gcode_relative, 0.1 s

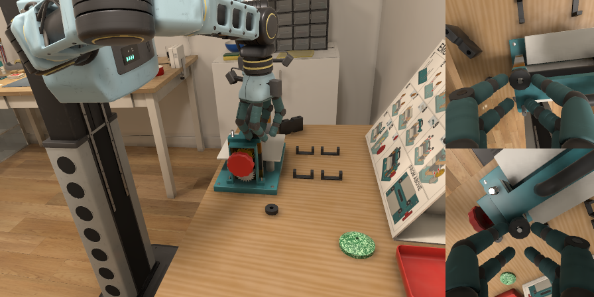R 435 -98 943, 0 0 -100, 53 85 0, 28, tips 19 -22 131, 19 22 131, -19 14 129, -19 -14 129. L 402 84 942, 0 -1 -100, -13 -99 1, 28, tips 18 22 131, 19 -22 131, -19 -15 129, -19 14 129. Base. Camera 546 -757 1257, -26 85 -46, 96 24 -10

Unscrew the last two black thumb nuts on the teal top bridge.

T1 G91 G1 X-2.2 Y-1.8 Z0.2 A0.0 B0.1 C-10.4 S36.3
T1 M100 (index) 0.0 -1.1 0.0
T1 M100 (middle) 0.0 1.7 0.4
T1 M100 (ring) 0.0 -1.7 0.4
T2 G91 G1 X3.9 Y1.2 Z-0.1 A0.0 B0.0 C-10.2 S36.0
T2 M100 (middle) 0.0 -1.5 0.4
T2 M100 (ring) 0.0 1.1 0.4
